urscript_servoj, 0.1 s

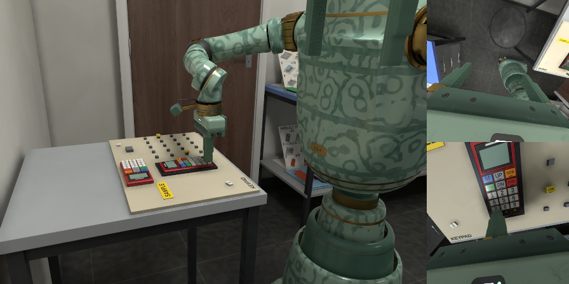R joints 84 37 -94 116 -139 101 50, 410 -132 37, 0 -1 -100, -1 -100 1, 0. L joints -4 136 22 104 164 -98 56, 431 345 350, 0 0 -100, 0 -100 0, 110. Torso joints 282. Base. Camera 720 652 372, -36 -87 -33, -93 38 2
servoj([1.4677, 0.6503, -1.6442, 2.0329, -2.4176, 1.7622, 0.8761]) # right
rq_move(255) # right
servoj([-0.0730, 2.3736, 0.3828, 1.8169, 2.8604, -1.7174, 0.9753]) # left
rq_move(0) # left
set_torso([0.282])
set_base([0.000, 0.000, 0.0000])

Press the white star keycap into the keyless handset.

servoj([1.4455, 0.6449, -1.6539, 2.0137, -2.4309, 1.7411, 0.8780]) # right
rq_move(254) # right
servoj([-0.0808, 2.3766, 0.3853, 1.8097, 2.8614, -1.7172, 0.9724]) # left
set_base([0.000, 0.000, 0.0002])
